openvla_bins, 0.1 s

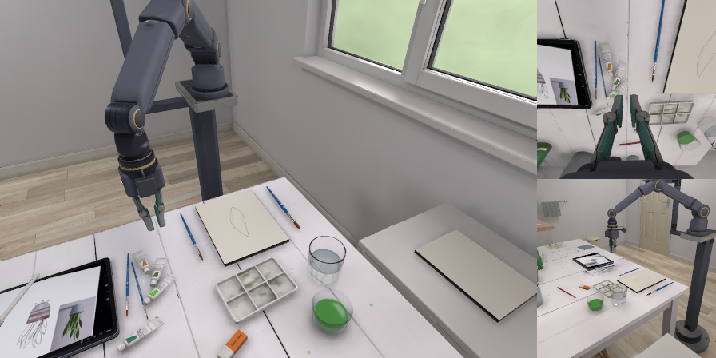R -241 88 656, 2 84 54, 86 -29 42, 11. Camera 600, 1 -82 -57

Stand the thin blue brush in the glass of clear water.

119 145 128 128 128 128 29
